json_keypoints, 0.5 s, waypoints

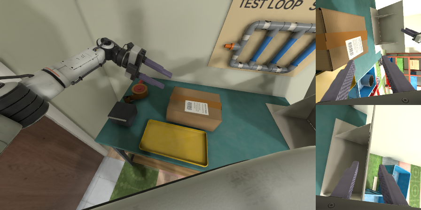R 199 -763 1068, 17 -59 -79, -42 -77 49, 44. L 499 -140 1056, -40 -81 -42, -19 -38 91, 60. Base. Head -14 50. Camera 144 -19 1338, 62 -16 -77, -24 -97 0
{"right": {"points": [178.5, -691.4, 1162.8, 212.4, -738.0, 1052.8, 185.6, -787.1, 1084.0]}, "left": {"points": [546.9, -41.9, 1106.8, 491.5, -154.6, 1092.2, 506.7, -124.4, 1019.8]}, "base": [0.0, 0.0, 0.000], "head": [-0.245, 0.874]}

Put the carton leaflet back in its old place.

{"right": {"points": [180.6, -705.9, 1142.1, 215.5, -752.4, 1032.4, 189.0, -801.6, 1063.5]}, "left": {"points": [547.1, -41.7, 1106.7, 491.7, -154.5, 1092.1, 506.9, -124.3, 1019.7]}, "base": [0.1, 0.1, 0.001]}
